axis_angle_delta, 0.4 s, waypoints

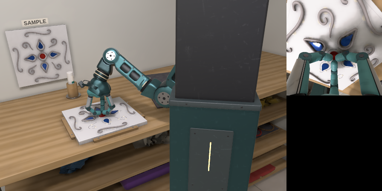R 95 435 26, 0 -1 -100, 71 -70 0, 8, tips 0 -13 137, 11 6 137, -10 6 137. Base. Camera -808 30 538, 89 22 -41, 22 -97 -4

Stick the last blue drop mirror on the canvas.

position: -0.1 0.2 -1.0; rotation: 0.94 0.29 0.17 0.2; gripper: 0.0; thumb: 0.0 0.8 0.0; index: -0.7 -0.4 -0.1; middle: 0.6 -0.4 -0.1
base: 0.0 0.0 0.0
